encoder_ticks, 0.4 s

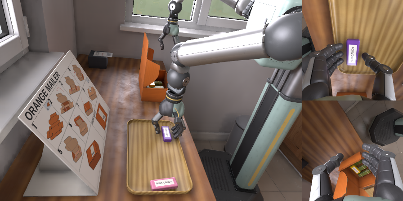R joints 112 45 -112 110 -79 12 -6, 502 -241 977, 1 -1 -100, -94 34 -1, 47, tips 0 -33 145, 23 32 147, 0 32 147, -23 32 146. L joints 99 57 -123 106 -64 -2 -35, 476 343 828, 0 -1 -100, 99 14 0, 47, tips 0 33 145, 23 -32 146, 0 -32 147, -23 -32 147. Torso joints 729. Base. Camera 549 971 1336, 0 -85 -52, -99 -8 12
3326,2558,769,3305,1152,2180,1977,47,0,-33,145,23,32,147,0,32,147,-23,32,146,3177,2700,651,3257,1319,2026,1651,47,0,33,145,23,-32,146,0,-32,147,-23,-32,147,729,0,0,2048

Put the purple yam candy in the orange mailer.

3326,2558,769,3305,1152,2180,1977,48,0,-33,145,23,32,147,0,32,147,-23,33,146,3171,2699,650,3253,1325,2023,1648,45,0,31,145,23,-30,146,0,-30,147,-23,-29,147,729,0,0,2048
